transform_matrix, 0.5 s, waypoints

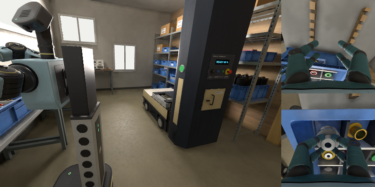R 348 143 923, 0 0 -100, 98 21 0, 14, tips 19 -15 130, 19 15 131, -19 14 130, -19 -15 130. L 476 383 990, 0 0 -100, 92 39 0, 47, tips 19 32 131, 19 -32 131, -19 -31 131, -19 32 130. Base. Camera -350 679 1220, -11 -95 -30, -99 11 3
right matrix: -0.214 0.977 -0.002 0.348 0.977 0.214 -0.003 0.143 -0.002 -0.002 -1.000 0.923; gripper: 0.014; thumb: 0.019 -0.015 0.130; index: 0.019 0.015 0.131; middle: -0.019 0.014 0.130; ring: -0.019 -0.015 0.130
left matrix: -0.391 0.920 -0.002 0.476 0.920 0.391 0.000 0.383 0.001 -0.002 -1.000 0.990; gripper: 0.047; thumb: 0.019 0.032 0.131; index: 0.019 -0.032 0.131; middle: -0.019 -0.031 0.131; ring: -0.019 0.032 0.130
base: 0.000 0.000 0.000

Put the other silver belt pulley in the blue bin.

right matrix: -0.214 0.977 -0.001 0.348 0.977 0.214 -0.001 0.143 -0.001 -0.001 -1.000 0.862; gripper: 0.000; thumb: 0.018 -0.005 0.126; index: 0.021 -0.001 0.124; middle: -0.017 -0.002 0.123; ring: -0.017 -0.001 0.124
left matrix: -0.391 0.920 -0.002 0.476 0.920 0.391 0.000 0.382 0.001 -0.002 -1.000 0.990
